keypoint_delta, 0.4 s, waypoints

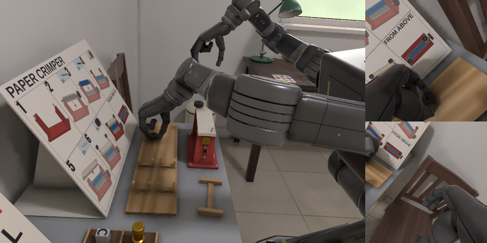R 104 235 947, 0 100 0, -100 0 1, 58, tips 15 10 124, 24 83 126, 6 83 125, -10 40 66, -21 39 60. L -60 397 697, 0 100 0, 98 0 -18, 11, tips 15 -28 124, 15 -65 125, 6 -43 71, -10 -40 63, -21 -39 57. Base. Camera 423, 3 45 89, 100 -7 0

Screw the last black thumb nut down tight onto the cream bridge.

R500500500505500500496500500t500500500i500500500m500500500r500500499l500500500 L515439490490499501512499497t501487497i502513496m500500496r500500496l500500497 B500500500
